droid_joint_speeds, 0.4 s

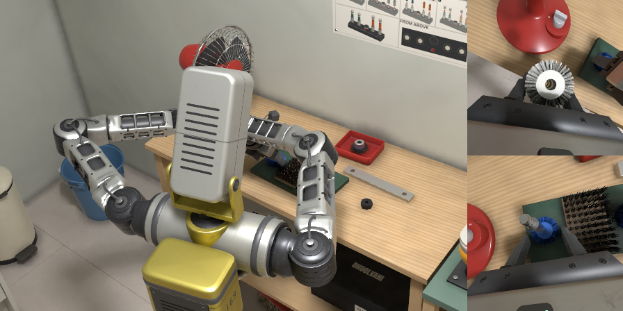R joints 99 -14 -110 58 -102 75 92, 556 93 47, 48 -14 -86, -28 -96 0, 63. L joints 113 62 -113 120 71 -66 -119, 481 255 88, 50 -1 -87, -1 -100 0, 56. Torso joints 237. Base. Camera -787 -562 1247, 68 40 -62, 42 -90 -11

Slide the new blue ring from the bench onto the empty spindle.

[0.27, 0.06, 0.17, 0.43, 0.11, 0.24, 0.23, 0.57, 0.00, 0.00, 0.00, 0.00, 0.00, 0.00, 0.00, 0.58, 0.000, 0.000, 0.000, 0.000]
